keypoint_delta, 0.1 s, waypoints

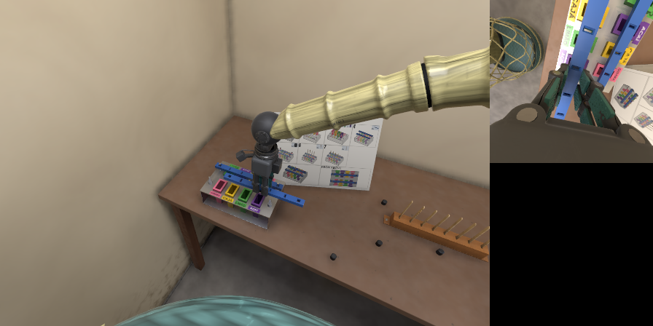R 57 595 489, -1 100 -1, 42 1 91, 21. Base. Camera 780, 0 71 71, 100 0 0

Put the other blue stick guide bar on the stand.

R440510538505501512498500493 B500500500
